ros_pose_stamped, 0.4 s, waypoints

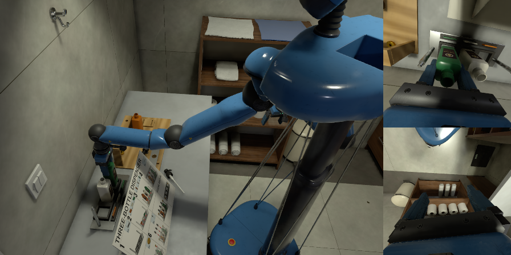R 251 -230 959, 24 -2 -97, 45 89 9, 94. L 508 639 970, 0 0 -100, -72 70 0, 49. Base. Camera -352 888 1979, 56 -49 -67, -64 -77 2
right_pose: {position: {x: 0.2508, y: -0.2305, z: 0.9588}, orientation: {x: 0.235, y: 0.964, z: 0.019, w: 0.119}}
right_gripper: {position: 0.0940}
left_pose: {position: {x: 0.5082, y: 0.6392, z: 0.9700}, orientation: {x: -0.389, y: 0.921, z: 0.000, w: 0.001}}
left_gripper: {position: 0.0491}
base: {forward: 0.0000, left: 0.0000, turn_left: 0.000}

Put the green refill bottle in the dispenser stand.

right_pose: {position: {x: 0.2507, y: -0.2307, z: 0.9588}, orientation: {x: 0.235, y: 0.964, z: 0.019, w: 0.119}}
left_pose: {position: {x: 0.5090, y: 0.6398, z: 0.9628}, orientation: {x: -0.387, y: 0.922, z: 0.000, w: 0.002}}
left_gripper: {position: 0.0371}
base: {forward: -0.0002, left: 0.0003, turn_left: 0.000}
